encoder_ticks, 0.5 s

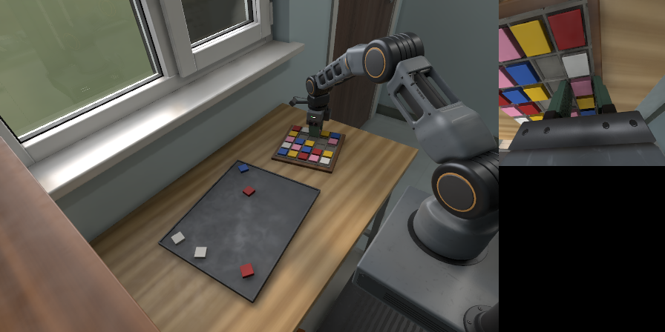R joints 28 56 73 0 51 -44, 558 -262 33, 0 0 -100, 28 -96 0, 37. Torso joints 479. Base. Camera 106 545 689, 54 -51 -67, -75 -66 -9
2364,2688,2880,2049,2623,1549,37,479,0,0,2048

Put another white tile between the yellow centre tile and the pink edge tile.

2339,2619,2933,2049,2639,1559,37,479,0,0,2048
